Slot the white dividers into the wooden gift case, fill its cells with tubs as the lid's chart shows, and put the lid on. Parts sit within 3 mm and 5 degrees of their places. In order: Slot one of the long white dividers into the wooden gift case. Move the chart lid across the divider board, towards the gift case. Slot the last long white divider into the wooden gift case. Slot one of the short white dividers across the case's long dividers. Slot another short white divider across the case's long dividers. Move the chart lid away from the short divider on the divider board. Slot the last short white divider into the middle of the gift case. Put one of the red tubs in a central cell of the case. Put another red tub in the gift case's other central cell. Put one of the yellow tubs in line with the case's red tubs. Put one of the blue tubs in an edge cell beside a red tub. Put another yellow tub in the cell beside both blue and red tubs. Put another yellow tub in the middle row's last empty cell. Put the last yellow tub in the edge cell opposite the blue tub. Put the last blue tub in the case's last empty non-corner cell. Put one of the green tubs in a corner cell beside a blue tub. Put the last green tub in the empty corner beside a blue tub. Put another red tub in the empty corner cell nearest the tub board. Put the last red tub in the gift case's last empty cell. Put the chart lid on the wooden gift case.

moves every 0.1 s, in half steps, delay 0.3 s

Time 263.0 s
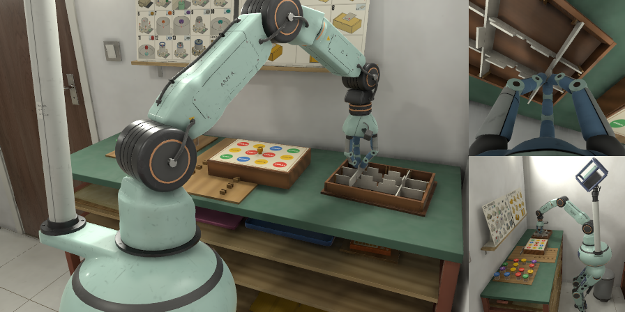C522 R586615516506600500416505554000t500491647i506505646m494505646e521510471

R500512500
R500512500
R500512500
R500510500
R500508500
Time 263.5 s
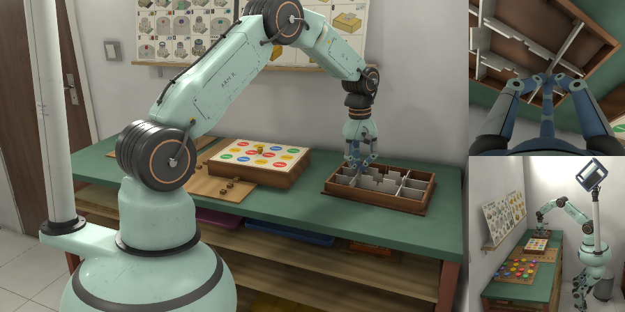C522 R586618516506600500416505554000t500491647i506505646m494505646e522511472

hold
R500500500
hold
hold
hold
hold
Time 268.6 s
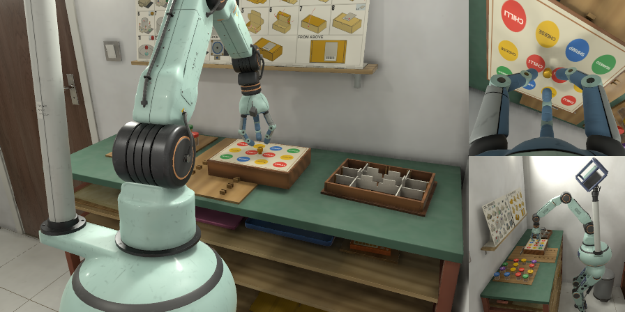C522 R515604545512599500416510553035t500474647i522513646m478513646e484492478

R500522500
R500514500
R500506500
hold
Rt500505500i496498500m504498500
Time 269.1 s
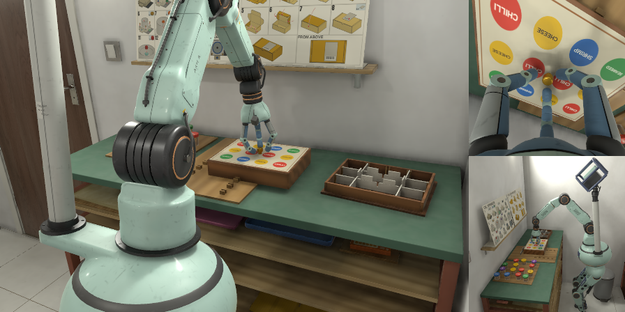C522 R516611546512599499416510553035t500474647i522513646m478513646e485496481

hold
Rt500505500m504498500
Rt500505500i496498500m504497500
Rt500505500i496498500m504497500
Rt500505500i496498500m504497500
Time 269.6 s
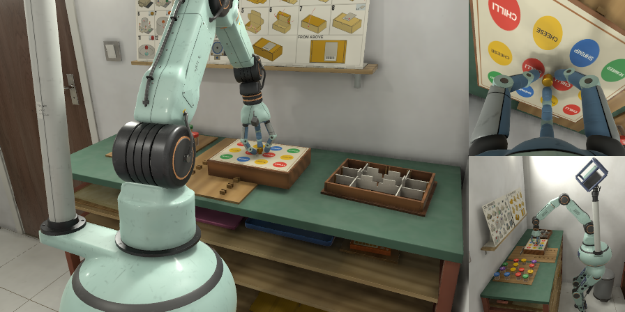C522 R516612546512599500416510553028t500479647i519511646m481512647e486496481

Rt500505500i496498500m504498500
Rt500505500i499499500m504498500
Rt500500499i501500500m504498500
Rt500500499m502499500
Rt500506497i493495497m506496497
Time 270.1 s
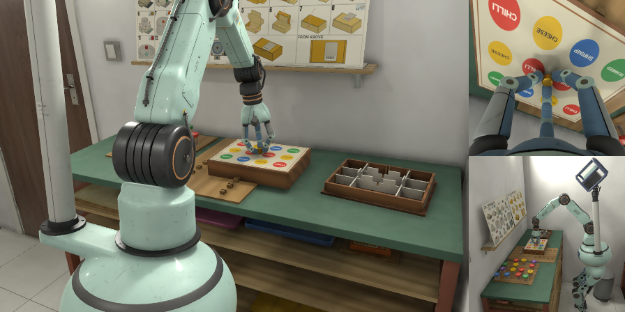C522 R516612546512599499416510553017t500485647i515509647m486508647e486496481

Rt500511496i487493494m510494494
Ri489494495
Rt500511495i488493494m511494493
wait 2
R500480500t500510496
R500460500
R500446500t500510495i488492493m511493493
R498442497t500511494i486490491m513492492
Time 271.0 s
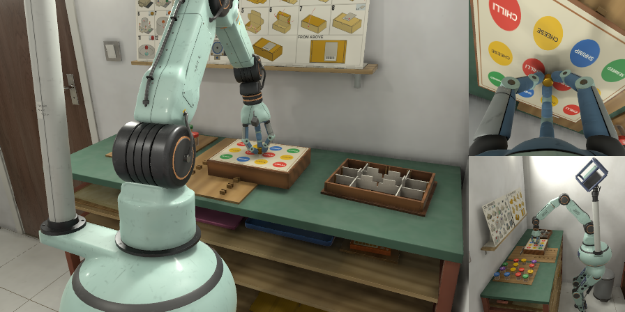C522 R516612546512599499416510553013t500487646i514509646m488507646e486496481

R492448486t500512493i484489490m514491491
R483460470t500513493m515490490
R467476445m515490491
R454490425
R448498417
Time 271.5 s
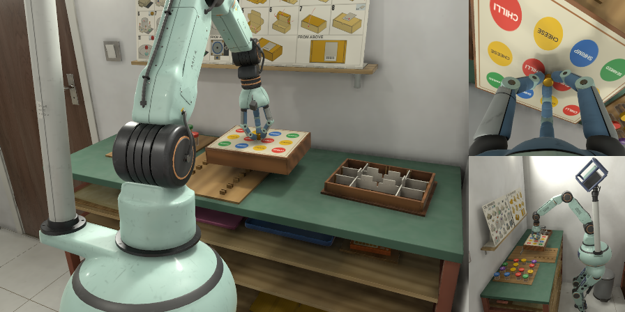C522 R514597543512599500416510553013t500487646i514509646m488507646e482489473

R449504418497500500500
R459518435
R475532459
R487532480
R497522492
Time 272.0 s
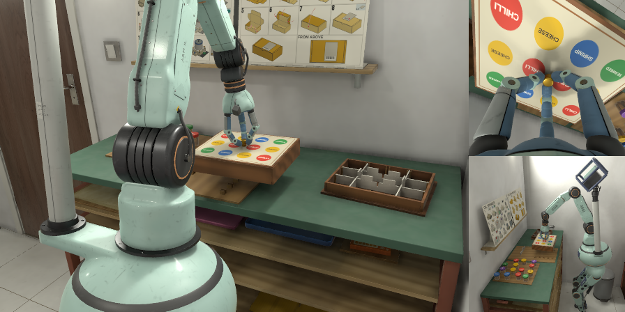C522 R502597524513599499416511553013t500487646i514509646m488507646e476481461

R499510498
hold
R500498500
hold
hold
